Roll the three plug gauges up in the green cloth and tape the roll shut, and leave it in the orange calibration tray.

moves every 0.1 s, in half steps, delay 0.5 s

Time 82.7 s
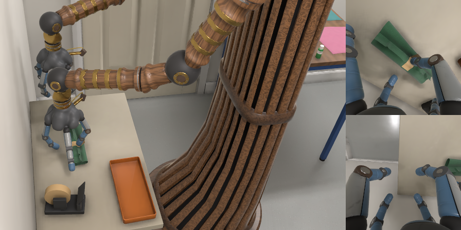C541 R410779603500600500456500410098t500441679i558500679m500559679r441500679e490684665 L430794539504600494596498529064t500542679i646500658m500459679r354500657e526692528

L502450499506500501500t500491498
L500466497
L502484499503500500500
hold
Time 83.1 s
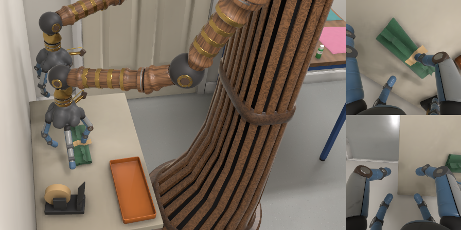C541 R409779603500600500456500410098t500441679i558500679m500559679r441500679e490685665 L430790538502600496596500529080t500555681i646500658m500456679r354500657e530694527

hold
L502498499
L506504501497500500500t500494500m500506500
L517512505t500489500m500511500
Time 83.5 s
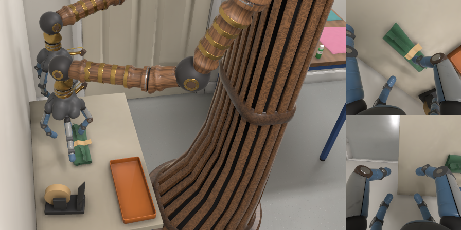C541 R410779603500600500456500410098t500441679i558500679m500559679r441500679e490684665 L430779538500600500596500529070t500545679i646500658m500456679r354500657e534695525

L525518505496502498500t500488500m500512500
L528518506496502498500t500488500m500513500
L526518507494500499500t500496499m500503499
L526520507494500499500t500495498i496500503m500507497r503500502
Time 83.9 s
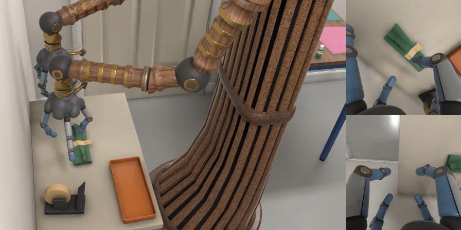C541 R409779603500600500456500410098t500441679i558500679m500559679r441500679e490684665 L430779538500600500596500529069t500545679i646500658m500456679r354500657e534695525

L526520507t500498500i501500500m500503500r501500500
L522522505497500500500t500497501m500503501r499500499
L515522503t500497501m500502501
L508522501t500499499i500500501m500502499r499500500
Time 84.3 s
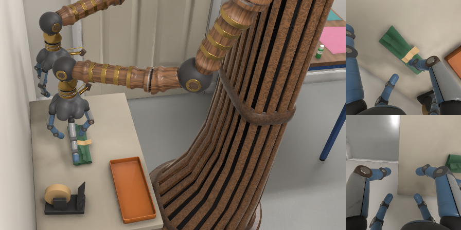C541 R409779603500600500456500410098t500441679i558500679m500559679r441500679e490684665 L435783540501600497596500528041t500530679i646500658m500470679r354500657e537696525

L504524499t500496498i494500505m500507497r506500505
L502522499500500500500t500499500i499500501m500501500r501500501
L502516499t500497499i499500501m500504498r501500501
L502506499i499500500m500502499r501500500
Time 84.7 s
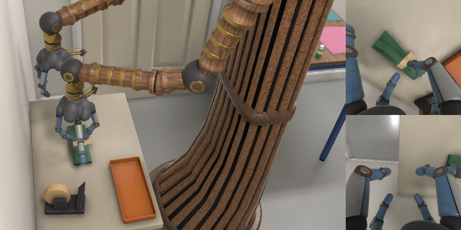C541 R409779603500600500456500410098t500441679i558500679m500559679r441500679e490684665 L440788541502600493596500528034t500527679i646500657m500473679r354500658e540697525

Li499500501r502500501
L504498499t500502501i501500499m500497502r499500499
L503496497t500508502i505500496m500491503r495500496
Lt500508502i504500496m500490503r495500496
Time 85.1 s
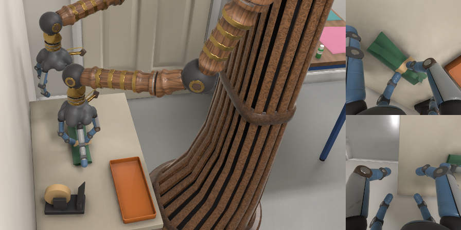C541 R409779603500600500456500410098t500441679i558500679m500559679r441500679e490684665 L440793541502600493596500528026t500524678i641500662m500478677r359500662e538697526

L502498499m500491502r497500497
Li503500497m500494502
L502500499t500504500i504500496m500495500
L502504499m500497500
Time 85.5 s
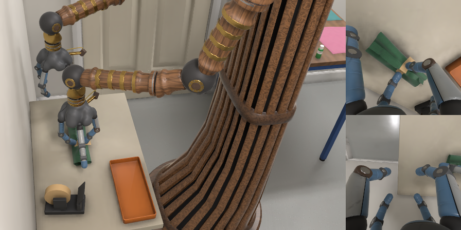C541 R409779603500600500456500410098t500441679i558500679m500559679r441500679e490684665 L440793541502600493596500528025t500523677i642500661m500478677r358500661e539697526

L502508499t500505500m500496500
L502510499i503500497
L502508499t500503500m500496500
L502506499t500502500m500498500
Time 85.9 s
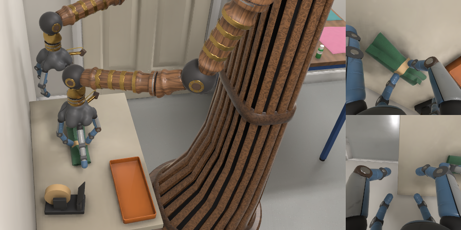C541 R409779603500600500456500410098t500441679i558500679m500559679r441500679e490684665 L440793541502600493596500528042t500530679i643500661m500468679r355500658e539697526

L502506499i503500497
hold
Li503500497
Li503500497
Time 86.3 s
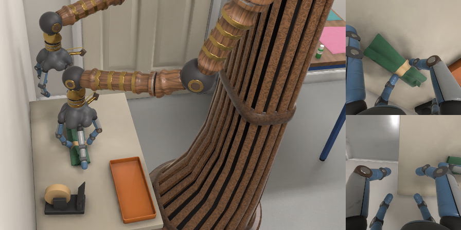C541 R409779603500600500456500410098t500441679i558500679m500559679r441500679e490684665 L440795541502600493596500528051t500535679i642500661m500464679r354500657e538696526

Li503500497
Li503500497
Li503500497
Li503500497
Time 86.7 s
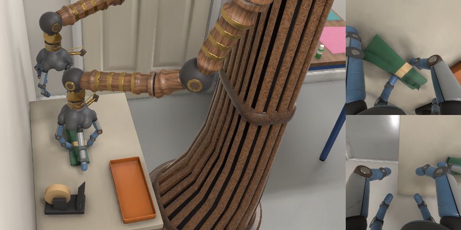C541 R409779603500600500456500410098t500441679i558500679m500559679r441500679e490684665 L440796541502600493596500528054t500537679i641500662m500463679r354500657e537696526

hold
Lt500506500i505500496m500494500
Lt500507500i506500495m500493500
L503486500
L503466500503500500500i505500496
L503450497506500501500i505500496
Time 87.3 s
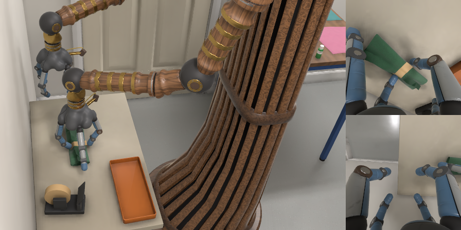C541 R409779603500600500456500410098t500441679i558500679m500559679r441500679e490684665 L440796541502600493596500528054t500537679i637500665m500463679r354500657e538696526

L503440497507500502500i505500496
L503442497507502502500i503500497
L503450497506502501500
L503466497504500499500
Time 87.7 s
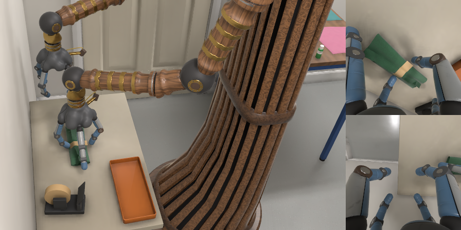C541 R409779603500600500456500410098t500441679i558500679m500559679r441500679e490684665 L440793542502600494596500528068t500544679i640500663m500457679r354500657e539697525

hold
L502496499
hold
hold
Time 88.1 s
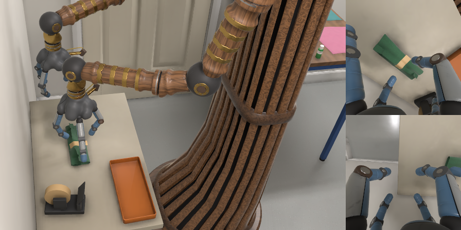C541 R410779603500600500456500410098t500441679i558500679m500559679r441500679e490684665 L440781541500600499596500527068t500544679i645500658m500456679r354500657e543698524

hold
hold
hold
hold
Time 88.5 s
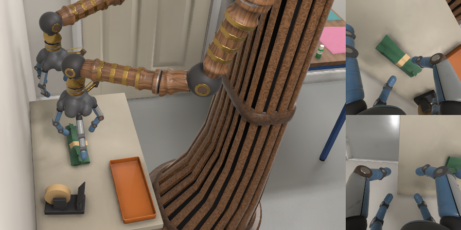C541 R409779603500600500456500410098t500441679i558500679m500559679r441500679e490684665 L440779542500600500596500527068t500544679i646500658m500456679r354500657e543698523

hold
Lt500508503i496500503m500492502r504500504
Lt500524505i485500511m500472505r515500511
Lt500550503i474500517m500453503r527500517
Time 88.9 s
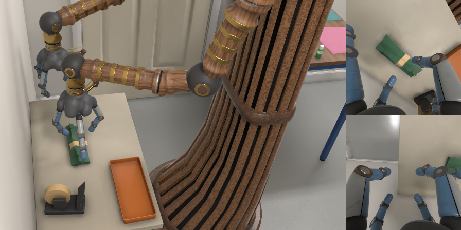C541 R409779603500600500456500410098t500441679i558500679m500559679r441500679e490684665 L440779541500600500596500527068t500544679i646500658m500456679r354500657e543698523

Lt500552498i471500517m500446498r530500517
Lt500537495i478500511m500461495r521500511
Lt500515496r511500505
Lt500507498
Lt500503499
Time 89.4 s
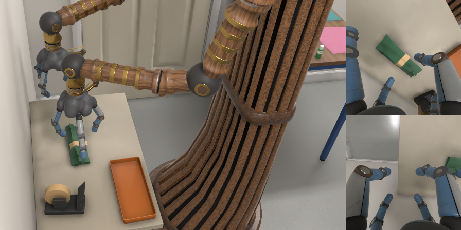C541 R409779603500600500456500410098t500441679i558500679m500559679r441500679e490684665 L440779541500600500596500527123t500572684i631500668m500429684r369500668e543698523

hold
R503498497 Lt500495500i498500500m500502499r503500500
R512500483 L504498492500514500500t500489500i492500500m500507500r508500500
R525502464500502500500 L502494483501528502500t500488500i489500500m500511500r512500500
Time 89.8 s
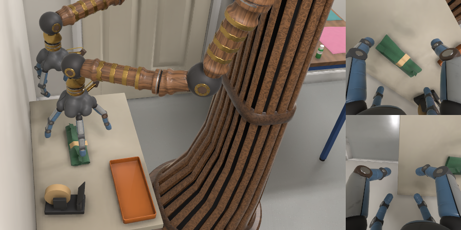C541 R409779603500600500456500410098t500441679i558500679m500559679r441500679e490684665 L440779541500600500596500527195t500608679i610500679m500391680r390500679e543698523

R535502448 L501494479501534502500t500491500i489500500m500511500r511500500
R539504440500502500500 L501494479500536500500t500494500i489500500m500510500r511500500
R539504437500504500500 L502496477500536500500t500495500i490500500m500510500r511500500
R539504437e497506471 L504498473500534500500t500495500i490500500m500510500r511500500
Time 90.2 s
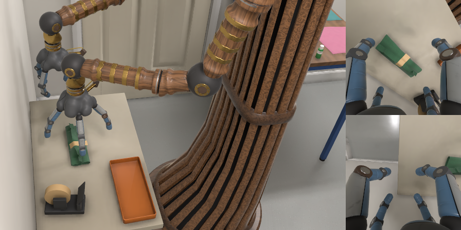C541 R410779602500600500456500410098t500441679i558500679m500559679r441500679e490685665 L440779541501600500597500523190t500604679i606500679m500394679r394500679e543698523

R539506437500502500500 L509504467500534500500t500494500i489500500m500510500r511500500
R537506438 L511508460498534501500t500493500i489500500m500510500r511500500
R540504439500502500500 L515514449498534501500t500492500i489500500m500511500r511500500
R540504439500504500500 L517518442500534500500t500492500i489500500m500511500r511500500
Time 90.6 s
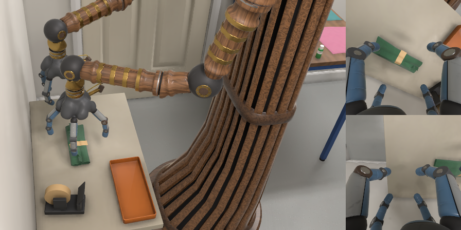C541 R418781589500600500454500411098t500441679i558500679m500559679r441500679e493688659 L440778536500600500600500496165t500593679i591500679m500408679r409500679e544698522

R534504447 L517518445500532500500t500492500i489500500m500511500r512500500
R527502457 L515514455500526500500t500492500i489500500m500511500r512500500
R517500476 L511508473500516500500t500491500i488500500m500512500r511500500
R506500492498500501500 L505502491t500491500i495500500m500505500r505500500
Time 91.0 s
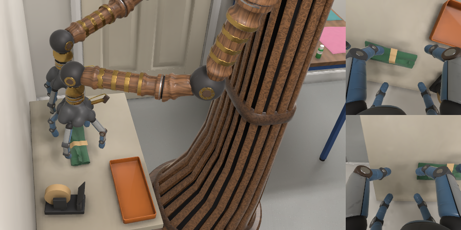C541 R426782576500600500453500412098t500441679i558500679m500559679r441500679e493689652 L442780528500600500595500470144t500584679i578500679m500421679r423500679e546699520

L503500500498500501500t500489500i495500500m500505500r504500500
Lt500493500i499500500m500501500r501500500
Lt500498500i492500499m500508499r507500499
R503498500 Lt500498500i498500500m500502500r501500500
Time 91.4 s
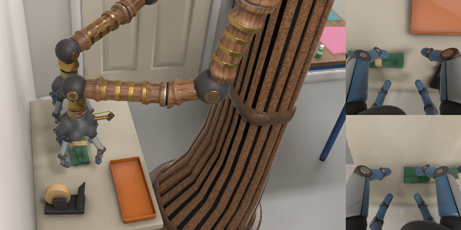C541 R431783566500600500452501412098t500441679i559500679m500559679r441500679e494690647 L445783518500600500587500451119t500574679i564500679m500435679r437500679e549699518

R503500500t500498500i502500500m500501500r499500500 L502500499t500495500m500501500
R503518503500502500500t500494500i506500500m500505500r495500500 L501518502t500496500i503500500m500498500r497500500
R502540506e491498492 L499540506t500500499i504500500m500496500r496500500
R502548506 L501548504500502500500t500504500i505500500m500495500r495500500
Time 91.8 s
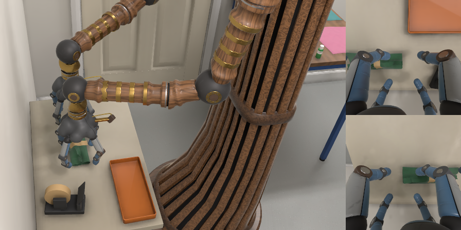C541 R431783566500600500452500412098t500441679i559500679m500559679r441500679e494691647 L445783518500600500587500451105t500564679i560500679m500440679r441500679e549699518

R501544504 L501544504
R503536500 L501536502t500502500r497500500
R503528500 L503528500
R503516500 L503516500
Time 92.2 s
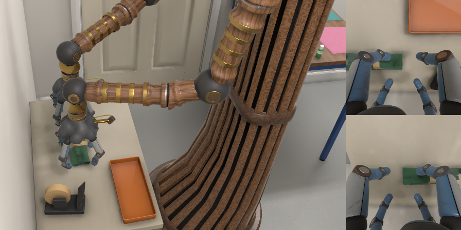C541 R431786567500600500451500413105t500437679i562500679m500562679r438500679e494691647 L445786518500600500587500451100t500560679i559500679m500441679r441500679e549699518

R503506500
hold
Rt500503500i498501500m500498500r502501500 L503504500t500498500i498500500m500502500r502500500
Ri496501500m500496500r503500500 Lt500497500i496500500m500504500r504500500
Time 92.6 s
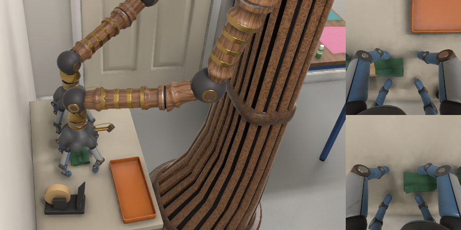C541 R431796567500600500451500413109t500436679i564500679m500564679r436500679e493691644 L445797519501600500587499451108t500564679i563500679m500436679r436500679e546699518

Rt500506499i491500499m500491499r509500499 Lt500494499i491500499m500509499r509499499
Rt500509498i486500498m500487498r514500498 L504504499t500491499i486500498m500514498r514499498
Rt500510498i486500498m500487498r514500498 Lt500493499i489500498m500510498r510500498
Rt500509498i489500498m500489498r511500498 Lt500500501i503500501m500497501r498500501
Rt500505500i495500500m500495500r505500500 Lt500503501m500492502
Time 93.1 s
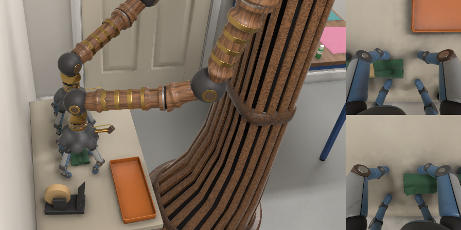C541 R431797567500600500451500413107t500437679i564500679m500563679r436500679e493691644 L444797519500600500587500451106t500563679i563500679m500437679r436501679e546699518

Lt500500501i503500501m500495502r498500502
Rt500500501i501500501m500501501r499500501 Lt500498500i496500500m500503500r503500500
Rt500497501i505500501m500505501r495500501 Lt500494499i491500499m500509499r508500499
Rt500495502i508500502m500507502r493500502 Lt500492498i487500497m500514497r513500497
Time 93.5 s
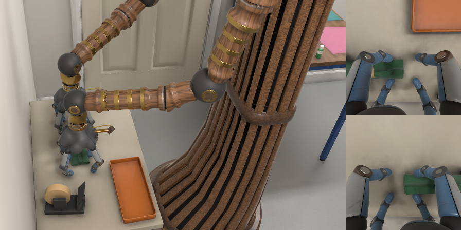C541 R431797568500600500451500413083t500447677i550500677m500550677r450500677e493691644 L445797519500600500587500451086t500555678i551500677m500449677r448500677e546699518

Rt500495501m500507501 Li490500498m500510498r509500498
Rt500495501m499506501r495500501 Lt500496500i496500500m500504500r504500500
Ri502500500m499505501 Lt500506502i511500503m500489503r490500503
Rm499504501r496501501 Lt500508502
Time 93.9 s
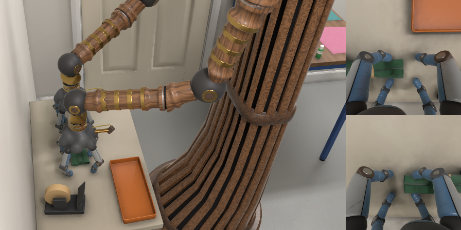C541 R431797567500600500451500413077t500450677i547500677m500547677r452500677e493691644 L444797519500600500587500451090t500556679i554500678m500446678r446500678e546699518

Ri502500500r497501501 Lt500509502m500488502r490500502
Rr497501501 Lt500503501i507499501m500491501r493500501
Rt500501500i499500500m500499500r500500501 Lt500497500i501499501m500497501r498500501
Rt500502500i497500500m500497500r502500500 Lt500497499i496500499m500504499r503500499
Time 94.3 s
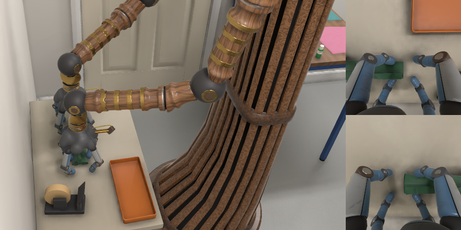C541 R431797567500600500451500413089t500445679i553500679m500554679r447500678e493691644 L445797519500600500587500451072t500549677i544500677m500457677r455500677e545699518

Rt500506499i492500499m500492499r507500499 Lt500494498i491500498m500510498r509500498
Rt500509498i488500497m500487497r512500497 Lt500492498i486500497m500514497r514500497
Rt500509498i488500497m500487497r513500497 Lt500493498i489500497m500512497
Rt500507499i490500498m500490498r510500498 Lt500493499i491500498m500509498r508500498
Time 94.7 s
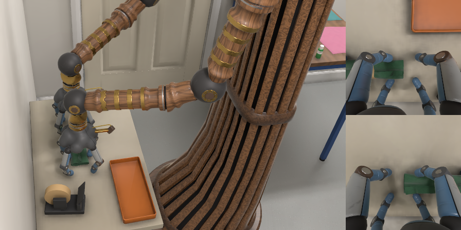C541 R431797567500600500451500413092t500444679i555500679m500556679r445500679e493691644 L444797519500600500587500451091t500556679i554500679m500445679r446500679e546699518

Rt500506499i493500499m500493499r507500499 Lt500494499i493500499m500506499r506500499
Rt500503500i497500500m500497500r503500500 Lt500497500i497500500m500502500r502500500
Rt500504500i495500500m500496500r505500500 Lt500496500i496500500m500504500r504500500
Rt500496502i505500503m500505503r495500503 Lt500498501i498500501m500502501r502500501
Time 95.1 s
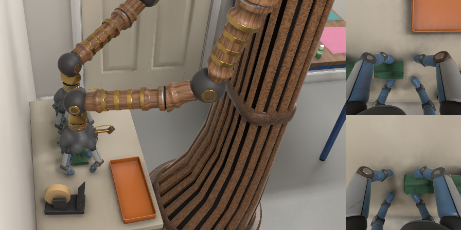C541 R431797567500600500451500413074t500452678i545500677m500546677r454500677e493691644 L445797519500600500587500451073t500549677i544500677m500456677r456500676e546699518

R503498497t500497502i505500503m500504503r495500503 L501500502t500496500i496500500m500504500r504500500
Rt500501500i499500500m500498500r501500500 L500500503m500503500
R503500497t500506498i492500497m500492497r509500497 L501500504t500496499i495500499m500505499r505500499
R503500497t500508498i489500497m500490497r511500497 L501500504t500498500i497500500m500503500r503500500
